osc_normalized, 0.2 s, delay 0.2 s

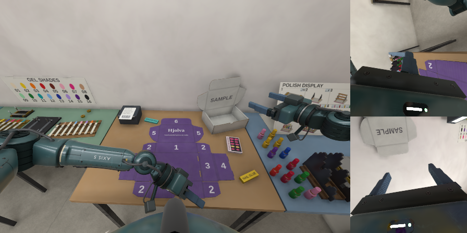R 548 -332 1145, 88 43 -20, -46 88 -9, 100. L 262 -74 965, -34 -77 -54, 47 35 -81, 0. Base. Head 0 40. Camera 114 0 1430, 77 0 -64, 0 -100 0

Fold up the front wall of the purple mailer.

[-0.005, 0.256, -0.200, -0.324, -0.044, 0.348, -0.82, -0.003, 0.165, -0.189, 0.237, -0.297, -0.350, 1.00, 0.000, 0.000, 0.000, 0.000, 0.000]
